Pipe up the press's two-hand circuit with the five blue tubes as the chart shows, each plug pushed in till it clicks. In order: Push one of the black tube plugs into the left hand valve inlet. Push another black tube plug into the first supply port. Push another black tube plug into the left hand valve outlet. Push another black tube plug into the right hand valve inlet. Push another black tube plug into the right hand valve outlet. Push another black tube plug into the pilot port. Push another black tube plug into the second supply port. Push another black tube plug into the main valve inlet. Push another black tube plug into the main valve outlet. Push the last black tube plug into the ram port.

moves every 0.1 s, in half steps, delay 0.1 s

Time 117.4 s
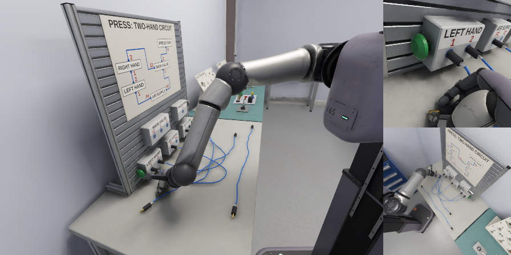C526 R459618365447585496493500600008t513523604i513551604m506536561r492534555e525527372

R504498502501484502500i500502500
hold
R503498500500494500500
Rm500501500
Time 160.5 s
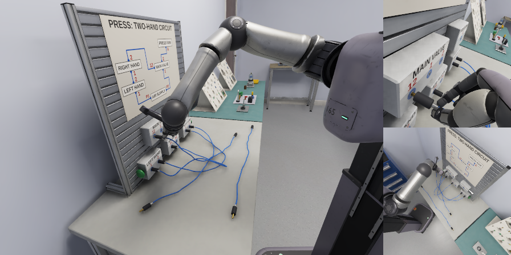C526 R468578389449584520537500593000t513532604i514546605m505537562r491534555e529499393

R497498500m500500497r500500498
R490498503m500500497r500500498
R484498505r500500498
R476498505m500500497r500500498
R470498507r500500498
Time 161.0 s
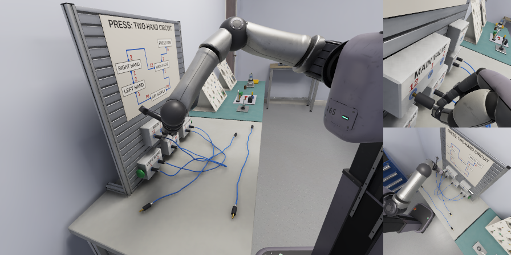C526 R467578389449584520537500593000t513532604i514545605m505537557r492534552e529499392

R467500509m500500498r500500498
R472500509m500500498r500501498
R475500506m500500498r500501498
Rt505510497r500501498
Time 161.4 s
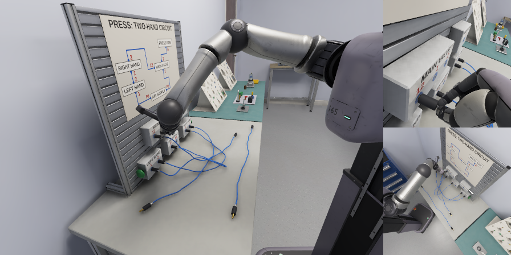C526 R464578390449584520538500593000t509536602i514545605m505537555r492534549e528501392

Rm500501498
Rr500501499
hold
R485502504t505508497i502487495
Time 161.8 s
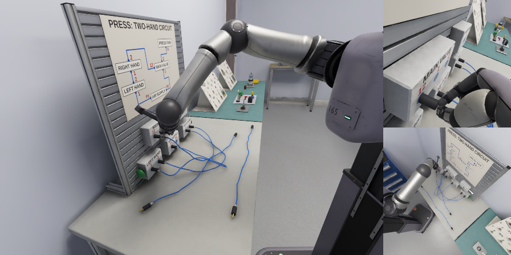C526 R464578390450584520538500593000t508537602i514546605m505538553r492536547e528501392

R499502498t505501499i501494497m500500502r500499502
R513498498t505491502i500505500m500499504r500498505
R529486506498492497500t504485502i499511500m500499509r500499506
R547476523497484490500t504485502i499512501m500499507r500500506
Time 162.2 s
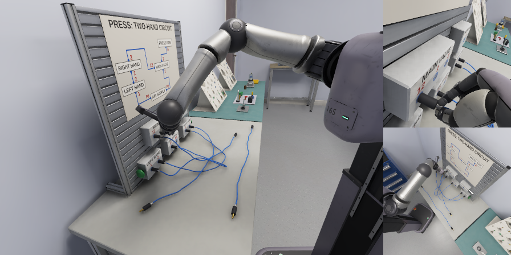C526 R465578390449584520537500593000t511532603i514547604m505537555r492534550e529500392

R568482552496470481500t501490501i499510501r500500504
R583498575494458472500t500497500i499503500m500500502
R587518587494450465500
R586528586494446462500i500499500
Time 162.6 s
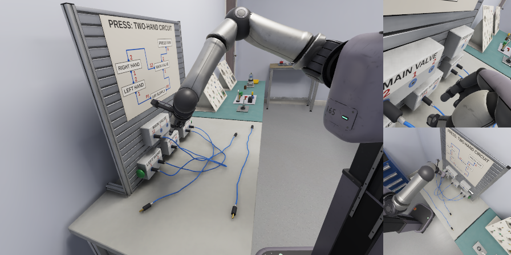C526 R476576399457590509520500598014t513521604i513558605m505537562r492534555e535492403

R583534578497444460500
R584534572502442459500
R582536566507442460500
R580536565510442460500
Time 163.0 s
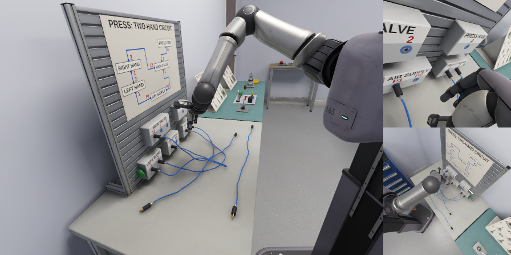C526 R491582412478598497486500599013t513521604i513557605m505537562r492534555e547489420

R581536562513442460500
R581536559517442462500
R583538558520442463500
R583538555524442465500
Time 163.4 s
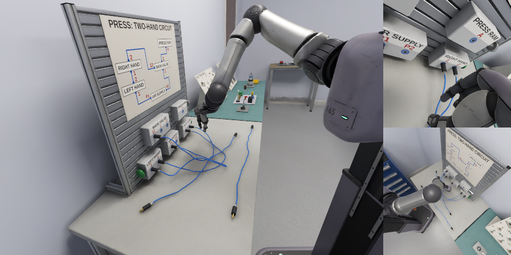C526 R506589423501600501453500588013t513521604i513557605m505537562r492534555e556488428

R585538554526442468500
R588540552527442470500
R593542551530444473500
R597544550532444476500
